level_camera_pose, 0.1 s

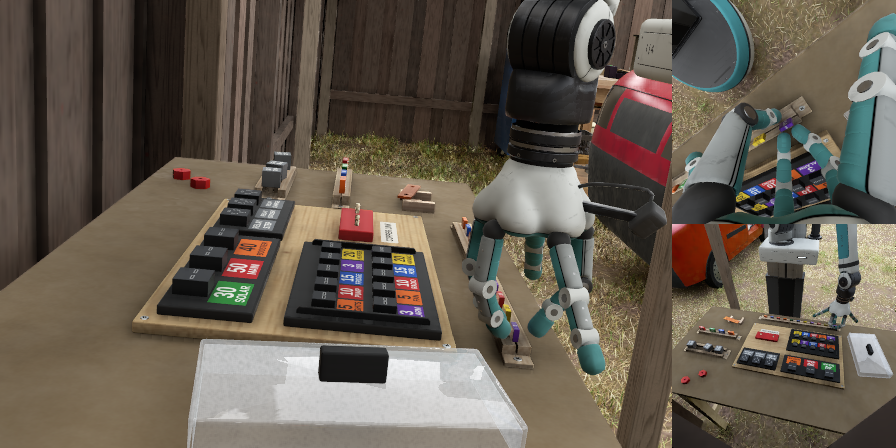R 189 261 678, 0 100 0, -100 0 3, 21, tips 0 -19 147, 112 -37 130, 11 15 146, -10 14 147, -112 -37 130. Base. Camera 1153, 2 26 96, 100 -8 0
R547565419500600500400500503021t500500500i500500500m500500500r500500500l500500500 B500500500

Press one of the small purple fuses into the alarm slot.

Rt500500499i501499499m500499500l499499499
